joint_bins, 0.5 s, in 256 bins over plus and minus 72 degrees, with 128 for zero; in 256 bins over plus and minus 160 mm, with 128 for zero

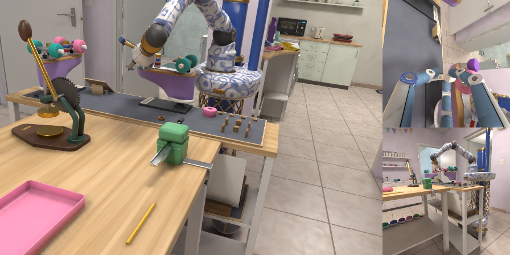R joints 19 51 10 76 -48 96 -157, 450 -268 983, -63 -55 -55, -78 47 42, 21, tips 0 -23 146, 14 7 148, -14 9 149. Torso joints 542. Base. Camera 1567 248 1246, -90 -22 -39, -27 96 10

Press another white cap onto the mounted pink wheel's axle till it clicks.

130 126 128 130 127 127 125 10 128 128 128 128 128 128 128 128 128 128 128 128 128
